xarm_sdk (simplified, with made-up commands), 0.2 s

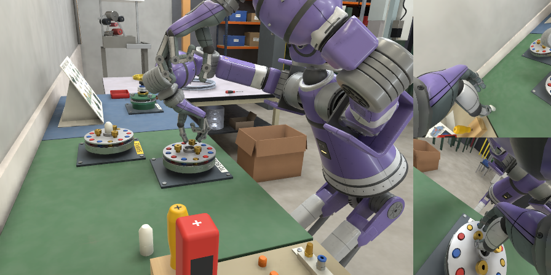R 464 -102 95, -1 1 -100, -100 -5 1, 28, tips 15 25 124, 24 68 125, 6 68 125, -10 40 66. L 556 203 343, 0 0 -100, -98 19 0, 44, tips 15 -17 124, 24 -77 126, 6 -76 125, -10 -40 66. Base. Camera 702 799 436, -28 -90 -34, -96 29 2
right.set_servo_cartesian([464.2, -102.0, 94.7, 179.6, 0.8, -87.1])
right.set_gripper_position(246)
right.move_thumb(14.7, 25.2, 124.3)
right.move_index(23.7, 67.8, 125.3)
right.move_middle(6.5, 68.2, 125.2)
right.move_ring(-10.2, 40.3, 65.7)
left.set_servo_cartesian([555.9, 203.5, 342.6, 179.8, 0.0, -101.2])
left.set_gripper_position(391)
left.move_thumb(15.1, -17.2, 124.5)
left.move_index(24.0, -76.5, 126.0)
left.move_middle(6.4, -76.2, 125.4)
left.move_ring(-9.9, -40.3, 66.1)
base.move(0.0, 0.0, 0.0)

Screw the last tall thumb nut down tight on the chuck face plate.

right.set_servo_cartesian([464.6, -102.9, 95.1, 179.8, 0.0, -60.8])
right.set_gripper_position(249)
right.move_thumb(14.7, 25.3, 124.3)
right.move_index(23.7, 67.9, 125.2)
right.move_middle(6.5, 68.1, 125.3)
right.move_ring(-10.2, 40.3, 65.9)
left.set_servo_cartesian([555.6, 203.3, 342.4, 179.8, 0.0, -101.2])
left.set_gripper_position(392)
left.move_middle(6.4, -76.0, 125.4)
left.move_ring(-9.9, -40.3, 66.2)
base.move(0.0, -0.2, 0.0)
